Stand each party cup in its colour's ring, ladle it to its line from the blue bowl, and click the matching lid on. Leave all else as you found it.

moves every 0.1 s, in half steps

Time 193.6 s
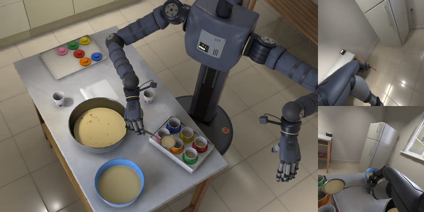C553 R507838467532586461485464408004t514541624i524564626m506557625r490541561l479541555e468820583 L632795408500600500497500600096t515512623i521394624m504394625r487393622l472396602e692770480

R522498518495492503500
R512498511
hold
hold
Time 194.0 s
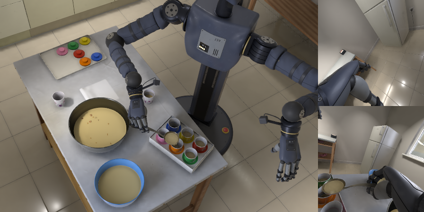C553 R510837469532586460489462408004t514541624i524564626m506557625r490541561l479541555e468820584 L632795408500600500497500600096t515512623i521394624m504394625r487393622l472396602e692770480

R500500500
hold
hold
hold
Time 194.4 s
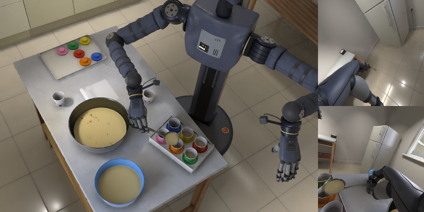C553 R510838469532586461489462408004t514541624i524564625m506557625r490541561l479541555e468820584 L632795408500600500497500600096t515512623i521394624m504394625r487393622l472396602e692770480

hold
hold
hold
hold
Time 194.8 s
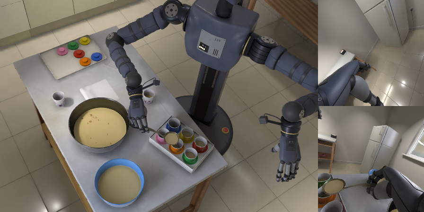C553 R510838469532586461489462408004t514541624i524564625m506557625r490541561l479541555e468820584 L632795408500600500497500600096t515512623i521394624m504394625r487393622l472396602e692770480

R502498500500500500500
R506494500500500506500
R510488500501500513500
R516482500501500521500
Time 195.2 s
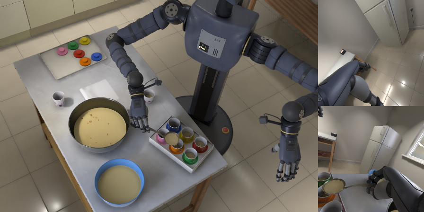C553 R511837469528588461491462408004t514541624i524564625m506557625r490541561l479541555e468820583 L631795408500600500497500600096t515512623i521394624m504394625r487393622l472396602e692770480

R520480501502500523500
R518480500503500521500
R515482500502500517500
R515484500500498515500
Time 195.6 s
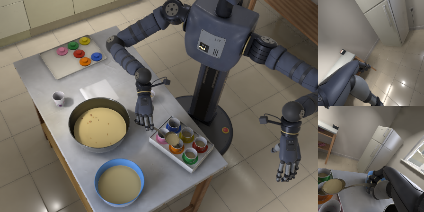C553 R514833469513592463497463407004t514541624i524564625m506557625r490541561l479541555e469819577 L632795408500600500497500600096t515512623i521394624m504394625r487393622l472396602e692770480

R514486501500500515500
R515484500500500515500
R515484500500500515500
R515486500502500515500t502504498
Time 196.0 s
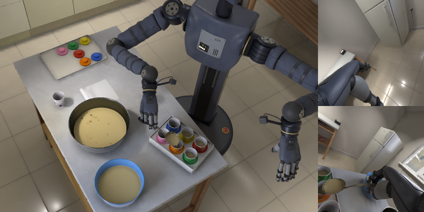C553 R517830469503593463502463407004t514541624i524564625m506557625r490541561l479541555e470818572 L632795408500600500497500600096t515512623i521394624m504394625r487393622l472396602e692770480

R517486498502500515500
R517486498502500517500
R519484499500500516500e506484468
R521484499502500517500
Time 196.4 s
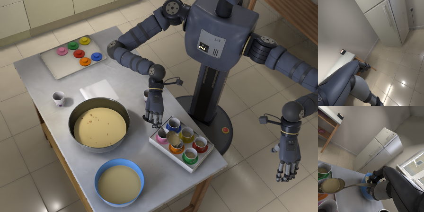C553 R520826468490593465507465406003t515542624i524564625m506557625r490541561l479541555e471815565 L632795408500600500497500600096t515512623i521394624m504394625r487393622l472396602e692770480

R525484500501500519500
R525486500501500521500
R525486498501500521500
R527486499503500521500
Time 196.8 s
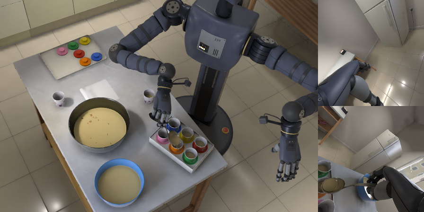C553 R525823468476591466512468406003t515542623i524564625m506557625r490541561l479541555e475813556 L632795408500600500497500600096t515512623i521394624m504394625r487393622l472396602e692770480

R529486499503500521500
R533488498502500523500
R533488498502500525500
R530490497501500521500
